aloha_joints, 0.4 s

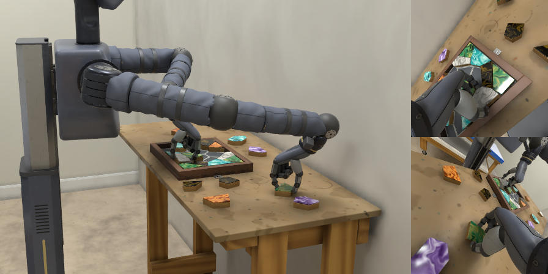R joints 80 28 -90 33 116 -105 -132, 584 -298 22, 0 0 -100, -75 67 0, 24, tips 15 19 124, 16 72 125, 6 43 72, -10 40 64, -21 39 58. L joints 89 14 -103 127 61 -89 111, 340 -9 38, -27 6 -96, -96 6 27, 31, tips 15 -15 124, 15 -76 125, 6 -44 64, -10 -41 57, -22 -41 52. Torso joints 694. Base. Camera -54 -1759 623, 25 93 -28, 97 -26 1
[1.548, 0.252, -1.803, 2.210, 1.070, -1.559, 1.932, 0.32, 0.015, -0.015, 0.124, 0.015, -0.076, 0.125, 0.006, -0.044, 0.064, -0.010, -0.041, 0.057, -0.022, -0.041, 0.052, 1.395, 0.490, -1.574, 0.576, 2.027, -1.837, -2.301, 0.25, 0.015, 0.019, 0.124, 0.016, 0.072, 0.125, 0.006, 0.043, 0.072, -0.010, 0.040, 0.064, -0.021, 0.039, 0.058, 0.694, 0.000, 0.000, 0.000]

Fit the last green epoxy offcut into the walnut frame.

[1.548, 0.251, -1.802, 2.212, 1.070, -1.561, 1.934, 0.29, 0.015, -0.015, 0.124, 0.015, -0.076, 0.125, 0.006, -0.044, 0.064, -0.010, -0.042, 0.057, -0.021, -0.041, 0.052, 1.413, 0.529, -1.554, 0.671, 2.039, -1.834, -2.224, 0.09, 0.016, 0.026, 0.123, 0.016, 0.066, 0.124, 0.006, 0.043, 0.069, -0.010, 0.040, 0.060, -0.021, 0.040, 0.055, 0.694, 0.000, 0.000, 0.000]
